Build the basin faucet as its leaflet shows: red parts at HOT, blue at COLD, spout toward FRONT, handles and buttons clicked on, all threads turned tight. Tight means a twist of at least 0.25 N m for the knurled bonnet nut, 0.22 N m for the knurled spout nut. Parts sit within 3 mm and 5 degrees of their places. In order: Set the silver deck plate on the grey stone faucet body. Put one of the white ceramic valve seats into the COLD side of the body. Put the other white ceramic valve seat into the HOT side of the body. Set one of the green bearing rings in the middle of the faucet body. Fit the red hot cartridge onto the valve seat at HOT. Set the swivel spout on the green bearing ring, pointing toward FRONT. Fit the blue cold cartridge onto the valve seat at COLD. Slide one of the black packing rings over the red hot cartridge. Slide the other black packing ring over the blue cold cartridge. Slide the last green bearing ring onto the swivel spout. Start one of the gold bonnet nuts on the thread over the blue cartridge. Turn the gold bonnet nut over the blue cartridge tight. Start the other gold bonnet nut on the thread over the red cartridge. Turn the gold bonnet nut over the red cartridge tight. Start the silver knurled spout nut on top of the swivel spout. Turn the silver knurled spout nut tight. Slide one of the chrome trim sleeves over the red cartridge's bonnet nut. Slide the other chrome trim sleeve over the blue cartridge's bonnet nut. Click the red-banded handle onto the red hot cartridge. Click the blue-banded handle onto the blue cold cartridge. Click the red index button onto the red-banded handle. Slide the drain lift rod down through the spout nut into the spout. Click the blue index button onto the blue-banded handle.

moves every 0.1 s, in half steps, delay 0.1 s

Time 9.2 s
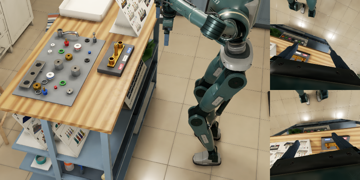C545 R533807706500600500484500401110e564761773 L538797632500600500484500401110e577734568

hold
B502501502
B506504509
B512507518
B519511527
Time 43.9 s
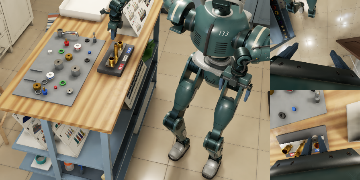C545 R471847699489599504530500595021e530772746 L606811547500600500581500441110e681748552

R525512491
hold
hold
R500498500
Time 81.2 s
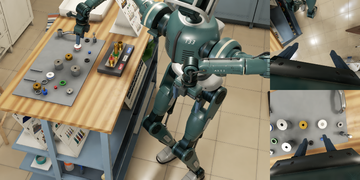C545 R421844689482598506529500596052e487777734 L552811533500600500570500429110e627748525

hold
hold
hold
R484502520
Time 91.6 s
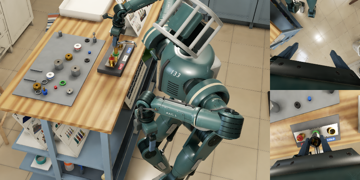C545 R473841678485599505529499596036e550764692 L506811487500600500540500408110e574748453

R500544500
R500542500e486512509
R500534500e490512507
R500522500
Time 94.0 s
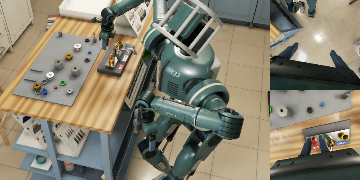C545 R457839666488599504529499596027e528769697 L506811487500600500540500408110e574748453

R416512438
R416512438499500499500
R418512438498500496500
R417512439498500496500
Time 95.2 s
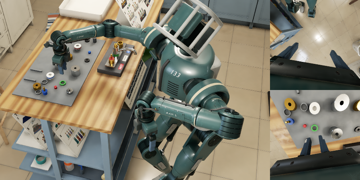C545 R402847627497600501529500596027e465808664 L506811487500600500540500408110e574748453

R422510443499500499500
R426510448500498500500
R440514458500498500500
R458518472500500500500
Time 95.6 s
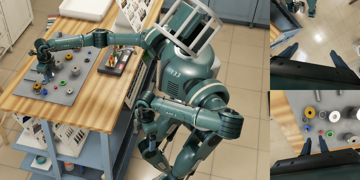C545 R385849614500600500529500596027e454805641 L506811487500600500540500408110e574748453

R474512487
R487504496
hold
hold
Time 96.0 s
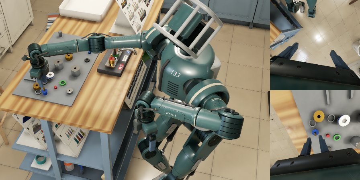C545 R379851610501600500529500596027e451801628 L506811487500600500540500408110e574748453

hold
hold
R499518501501500501500
R499536504
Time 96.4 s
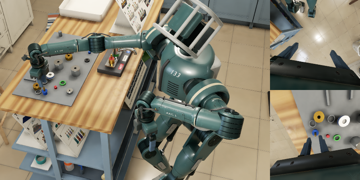C545 R379851610500600500529500596027e451801628 L506811487500600500540500408110e574748453

R499542504
R499536501
R500532500
R500528500500500500481
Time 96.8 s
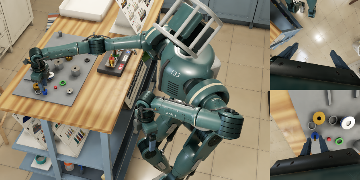C545 R379859611500600501529500596027e452804627 L506811487500600500540500408110e574748453

R500518500
R500508500
hold
hold
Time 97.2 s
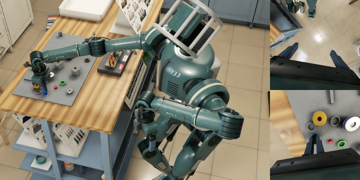C545 R379863611500600501529500596010e452806626 L506811487500600500540500408110e574748453

hold
R500500500500500500497
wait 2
R501478501
R504456507
R519446526
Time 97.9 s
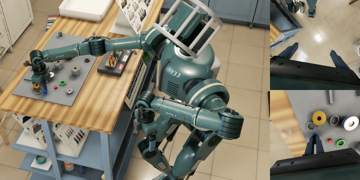C545 R379860611500600501529500596009e452805627 L506811487500600500540500408110e574748453

R540452545
R558466564
R568480574
R572488581
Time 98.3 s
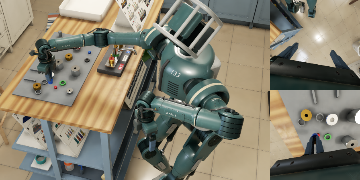C545 R389851622499600501529499596009e456807646 L506811487500600500540500408110e574748453

R574492582
R575492581499502499500
R576492579
R578492578
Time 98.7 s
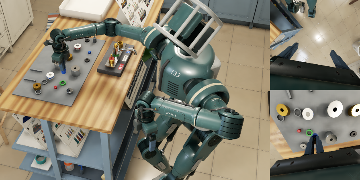C545 R405849638499600501530500596009e468807670 L506811487500600500540500408110e574748453

R579490576
R581490575
R582490573
R582490571
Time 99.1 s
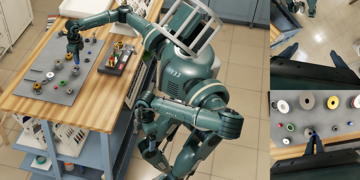C545 R422847655499600501529499596009e486798687 L506811487500600500540500408110e574748453

R583490569500500500500
R585492568
R586490566
R587490565e595434506
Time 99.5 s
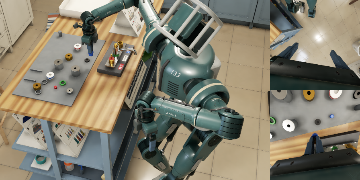C545 R441845669499600501529499596009e506779696 L506811487500600500540500408110e574748453

R587490565e593448499
R589490563e592456492
R589490563501502499500
R587490562
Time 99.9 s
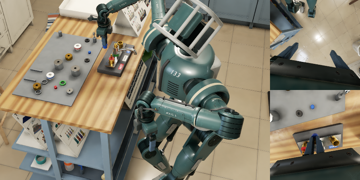C545 R460843683500600501530500595009e527766696 L506811487500600500540500408110e574748453

R584492559
R570498548
R549508535e545500490
R528510520
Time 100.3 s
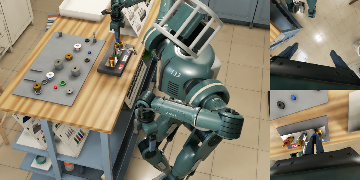C545 R477842694500600501531499595009e545760692 L506811487500600500540500408110e574748453

hold
hold
hold
R499510501
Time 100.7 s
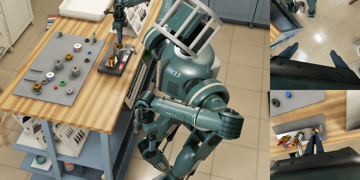C545 R479843696500600501531499595009e548761691 L506811487500600500540500408110e574748453

R499522501
R500530500
R500530500
R500526500
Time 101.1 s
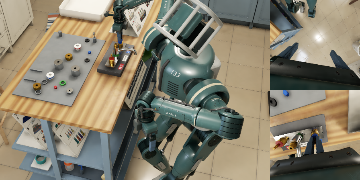C545 R479848696500600501531499595009e546762692 L506811487500600500540500408110e574748453

R500518500
R500510500
hold
hold
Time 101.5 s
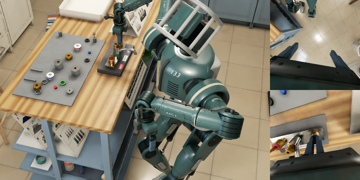C545 R479852696500600501531499595009e545762693 L506811487500600500540500408110e574748453

R500500500500500500510
hold
hold
hold
hold
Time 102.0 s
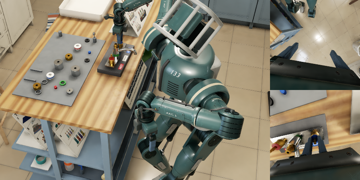C545 R479852696500600501531499595019e545762693 L506811487500600500540500408110e574748453

hold
R500478500
R497456503
R479454513
R454466529500500500527
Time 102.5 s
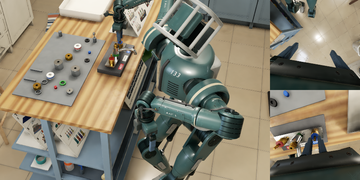C545 R478846696500600501531499595019e546761692 L506811487500600500540500408110e574748453

R431490539e444526522
R417508548
R410518553
R411518554500500500500
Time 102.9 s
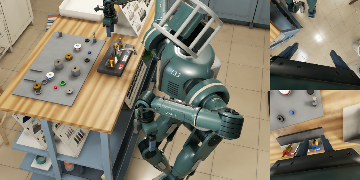C545 R463844706500600501531499595046e535765696 L506811487500600500540500408110e574748453

R410518553
R410518553
R410520550500500500500
R410524544
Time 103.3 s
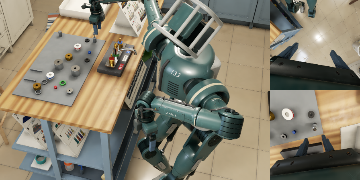C545 R444848717501600500530500595046e516775698 L506811487500600500540500408110e574748453

R422540528
R441556511501500501500
R466556501
R486548501
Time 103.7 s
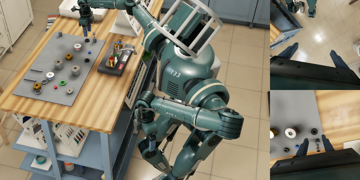C545 R428857722500600499530501595046e497789694 L506811487500600500540500408110e574748453

R497528503
hold
R500500500
hold
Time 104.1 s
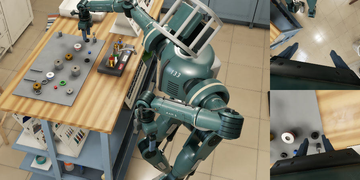C545 R427862722500600500530500595046e494792693 L506811487500600500540500408110e574748453

R500502500
R500516500
R501532499501500501500
R501534499
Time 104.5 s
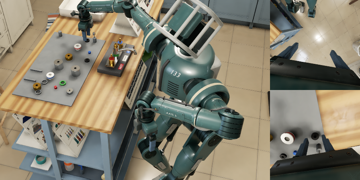C545 R427864722500600500530500595046e494792692 L506811487500600500540500408110e574748453

R500526500500500500478
R500516500
R500508500
hold
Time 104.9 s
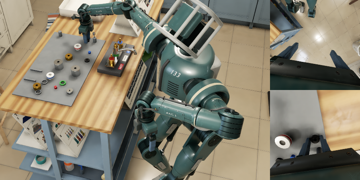C545 R428869722500600500530500595029e493794692 L506811487500600500540500408110e574748453

R500502500
hold
R500502500500500500494
R500498500
R500478500
R500454500
R505426491
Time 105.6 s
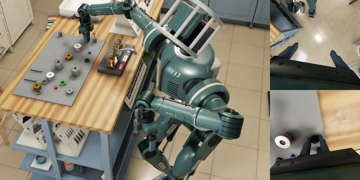C545 R427867722500600501530500595028e493793692 L506811487500600500540500408110e574748453

R512412481
R527420459
R543440436e563454520
R552462420e567456516
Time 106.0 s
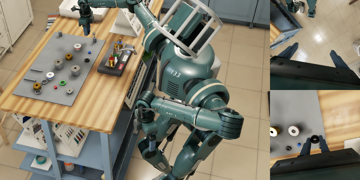C545 R430851718499600501530499595028e501785695 L506811487500600500540500408110e574748453

R556478413
R559486410
R558488409499500499500
R558490409
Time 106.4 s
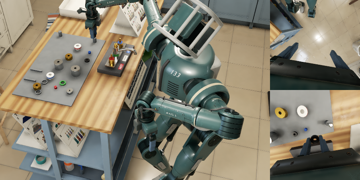C545 R442845699499600501530499595028e516775698 L506811487500600500540500408110e574748453

R558490409e542478498
R559488410e538482497
R559488410e531484496
R556490410e525486496
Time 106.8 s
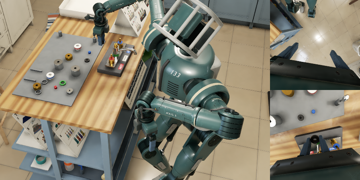C545 R455842680499600501530499595028e525769697 L506811487500600500540500408110e574748453

R554492416e515490495
R541500435e510496498
R528508455
R513508477
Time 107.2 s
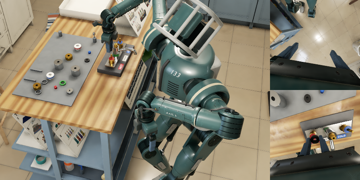C545 R466841663500600501530499595028e530767696 L506811487500600500540500408110e574748453

hold
hold
hold
Re502512504
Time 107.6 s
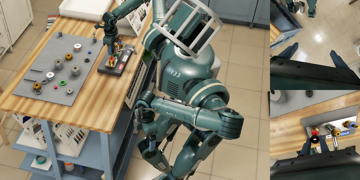C545 R468842660500600501530500595028e529767696 L506811487500600500540500408110e574748453

Re500530508
Re500544511
Re500548511
Re500544508
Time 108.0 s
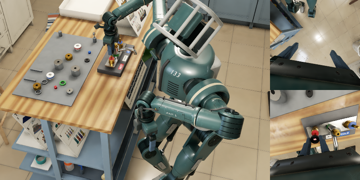C545 R468842660500600500530500595028e530773698 L506811487500600500540500408110e574748453

R500500500501500499500e496544507
Re495544506
Re496544504
R500498500e499542504
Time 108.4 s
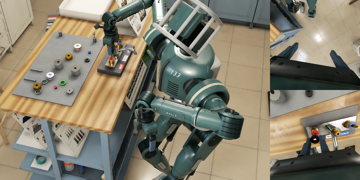C545 R468842660501600501531499595028e530782700 L506811487500600500540500408110e574748453

R500498500e497542503
Re497540503
hold
Re500514500 Le499502499
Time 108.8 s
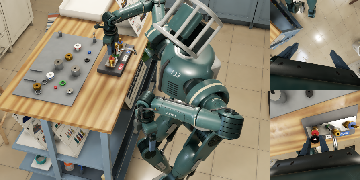C545 R468842660500600500530500595028e529791700 L506812487500600500540500408110e574749453

hold
R500500500501500501500
hold
hold
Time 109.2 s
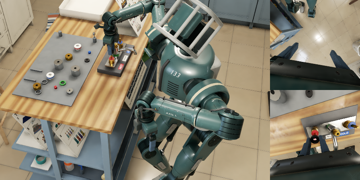C545 R468842660500600501530499595028e529793700 L506811487500600500540500408110e574749453

R499512501
R497524503
R499528501499500501500
R499528501
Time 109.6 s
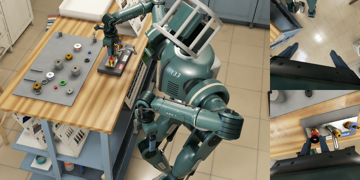C545 R467845660500600501530499595028e529793700 L506811487500600500540500408110e574749453

R500526500
R500524500
R500522500
R500518500
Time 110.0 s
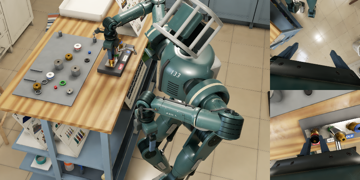C545 R467851660500600500530500595028e530792700 L506811487500600500540500408110e574749453

hold
R500502500
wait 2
R500500500500500500510
hold
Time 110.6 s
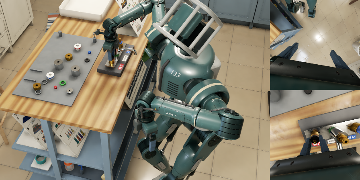C545 R467852660499600500530500595028e530792700 L506811487500600500540500408110e574749453

hold
hold
hold
hold
R500478500e499506499
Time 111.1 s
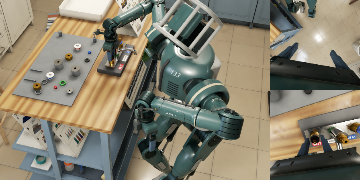C545 R467852660499600500530500595038e530792700 L506811487500600500540500408110e574749453

R496458502e497506500
R478460509e482502499
R455478519500500500507e467502500
R432508527e450500498
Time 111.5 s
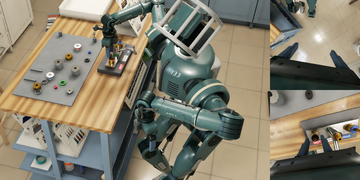C545 R464845662499600501530500595038e529792700 L506811487500600500540500408110e574749453

R418532533e439498495
R414544537e435496491
R414546537500500500500e434498488
R416546534e432498486
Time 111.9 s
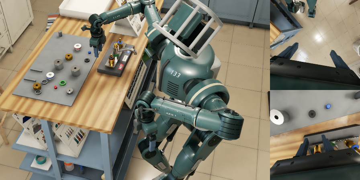C545 R447852669500600500530500595045e516792700 L506811487500600500540500408110e574749453

R421544533e434500483
R439540525e450500483
R462534517e466502487
R482520508e484502494
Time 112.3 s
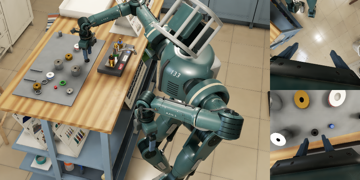C545 R432861675500600500530500595045e503792696 L506811487500600500540500408110e574749453

hold
hold
hold
R501516501
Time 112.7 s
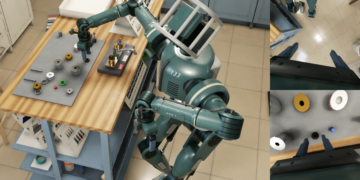C545 R431862676500600500530500595045e501792695 L506811487500600500540500408110e574749453

R501532501
R501534501
R500526500500500500478
R500516500
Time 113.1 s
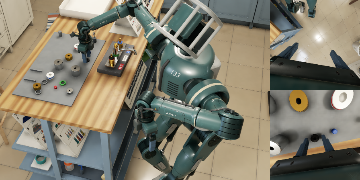C545 R431868676500600500531500595045e500792695 L506811487500600500540500408110e574749453

R500506500
R500502500
hold
hold
R500500500500500500495
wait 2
R503480500
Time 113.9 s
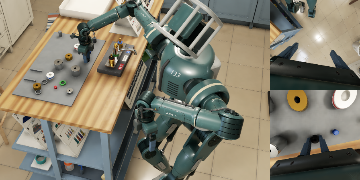C545 R431870676500600500531500595027e499792695 L506811487500600500540500408110e574749453

R509458503
R527442512
R549438524
R569446531e579504521 Le501500499
